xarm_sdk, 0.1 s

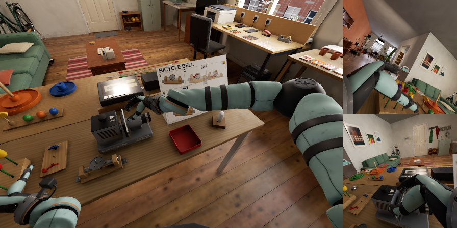R 516 106 225, -21 79 -58, 97 25 0, 41, tips 13 14 104, 18 67 105, 3 67 105. L 329 410 209, 85 51 -9, 47 -83 -29, 81, tips 13 10 103, 18 -89 104, 3 -89 105. Base. Head -6 38. Camera 154 -9 590, 68 -8 -72, -10 -99 2
right.set_servo_cartesian([515.8, 105.9, 225.0, -179.5, -54.6, 104.3])
right.set_gripper_position(430)
right.move_thumb(12.8, 13.8, 104.2)
right.move_index(17.6, 67.0, 105.0)
right.move_middle(3.5, 67.4, 104.8)
left.set_servo_cartesian([329.3, 410.1, 209.4, -106.5, -72.3, -43.3])
left.set_gripper_position(850)
left.move_thumb(12.7, 10.3, 103.3)
left.move_index(17.8, -89.0, 104.3)
left.move_middle(3.4, -89.5, 105.3)
base.move(0.0, 0.0, 0.0)
head.move(-6.0, 38.0)

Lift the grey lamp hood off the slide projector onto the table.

right.set_servo_cartesian([543.6, 150.1, 225.1, -179.8, -47.6, 102.0])
right.set_gripper_position(407)
right.move_thumb(12.8, 11.8, 104.2)
right.move_index(17.7, 66.0, 105.0)
right.move_middle(3.5, 66.6, 105.4)
left.set_servo_cartesian([329.2, 410.4, 209.3, -106.2, -72.3, -43.6])
